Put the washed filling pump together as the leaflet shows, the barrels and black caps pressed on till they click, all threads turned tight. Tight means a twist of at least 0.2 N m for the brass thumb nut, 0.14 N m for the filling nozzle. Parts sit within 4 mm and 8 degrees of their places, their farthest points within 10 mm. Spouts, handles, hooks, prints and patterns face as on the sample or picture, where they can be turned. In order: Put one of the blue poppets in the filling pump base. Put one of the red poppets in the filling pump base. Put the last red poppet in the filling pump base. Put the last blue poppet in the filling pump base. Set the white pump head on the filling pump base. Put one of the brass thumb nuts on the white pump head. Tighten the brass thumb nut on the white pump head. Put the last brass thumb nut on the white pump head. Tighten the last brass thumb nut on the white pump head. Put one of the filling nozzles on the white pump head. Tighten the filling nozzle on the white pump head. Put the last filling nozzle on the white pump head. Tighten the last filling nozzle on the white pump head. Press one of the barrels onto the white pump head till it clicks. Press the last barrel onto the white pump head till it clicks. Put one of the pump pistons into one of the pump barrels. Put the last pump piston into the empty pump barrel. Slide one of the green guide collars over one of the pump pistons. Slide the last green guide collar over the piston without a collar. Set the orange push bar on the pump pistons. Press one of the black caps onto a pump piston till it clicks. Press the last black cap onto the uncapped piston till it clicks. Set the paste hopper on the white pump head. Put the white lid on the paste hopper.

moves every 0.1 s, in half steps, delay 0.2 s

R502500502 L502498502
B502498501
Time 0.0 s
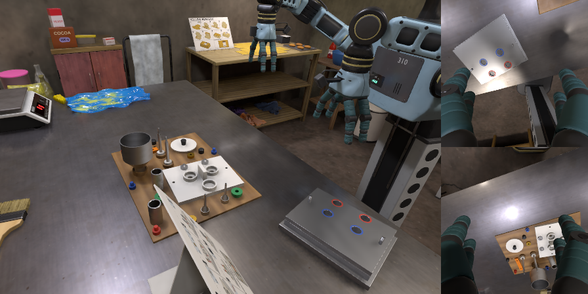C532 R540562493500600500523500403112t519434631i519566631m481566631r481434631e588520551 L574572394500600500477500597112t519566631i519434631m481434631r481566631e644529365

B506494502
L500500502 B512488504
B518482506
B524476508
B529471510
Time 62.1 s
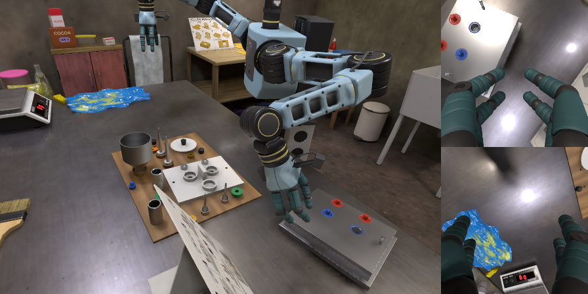C532 R428562554500600500504500400112t519434631i519566631m481566631r481434631e487520601 L544607356546587480459501409025t518520631i519480631m481479631r481521631e585543402

hold
hold
hold
hold
hold
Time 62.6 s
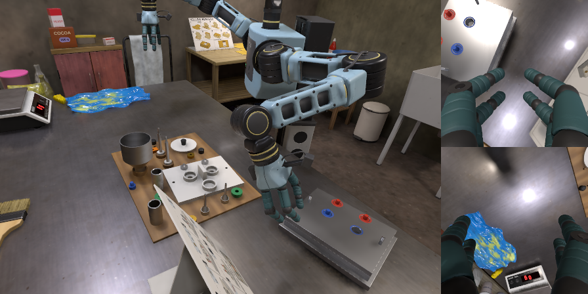C532 R428562555500600500503500400112t519434631i519566631m481566631r481434631e488520602 L542606356545587479458500409025t518520631i519480631m481479631r481521631e584543402

hold
L482498513503506506500
L457500526506514511500
L427504540511524519500
L406510551513530522500e484518486
L395512557516532526500e475524481
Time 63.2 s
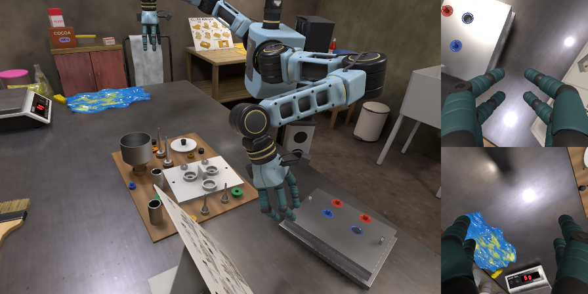C532 R428562555500600500503500400112t519434631i519566631m481566631r481434631e488520602 L536607359539590479451500413025t518520631i519480631m481479631r481521631e583544401

L391514559518532526500e469522478
L391514559520534526500e460524475
L391516559521534523500
L389516558521534523500
L389516558523532521500
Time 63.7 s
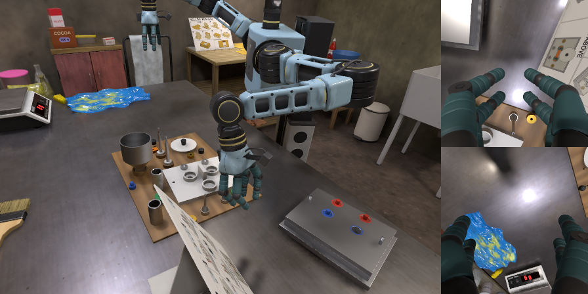C532 R428562555500600500503500400112t519434631i519566631m481566631r481434631e488520602 L513610371519597483433501426025t518520631i519480631m481479631r481521631e576549396

L391516557523532521500
L391516557525534521500
L392516555525534519500
L390514555526534517500
L390516555526534517500
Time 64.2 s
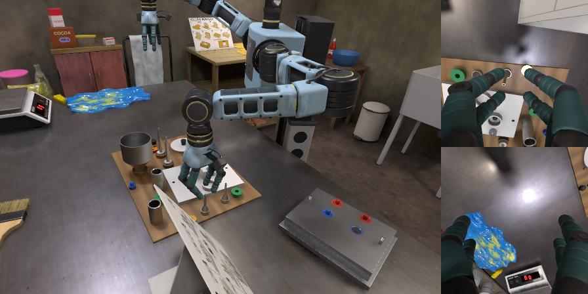C532 R428562555500600500503500400112t519434631i519566631m481566631r481434631e488520602 L486614385501600500415501448025t518520631i519480631m481479631r481521631e561551390

L390516553528532514500
L390516553528532514500
L390516551530532512500
L390518551530534510500
L390520551530534510500
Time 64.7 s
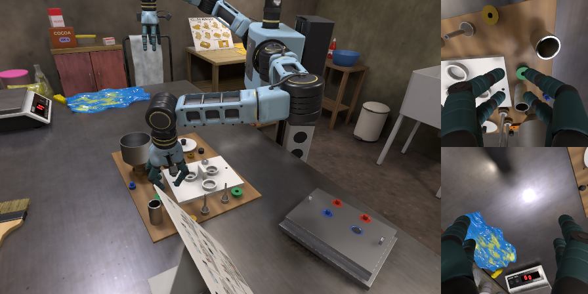C532 R428562555500600500503500400112t519434631i519566631m481566631r481434631e488520602 L463618395494598520405501469025t518520631i519480631m481479631r481521631e540554389

L394522553529532508500
L402526552529532506500e373524548
L424530547525528505500
L447530538519522504500
L473522524510514503500
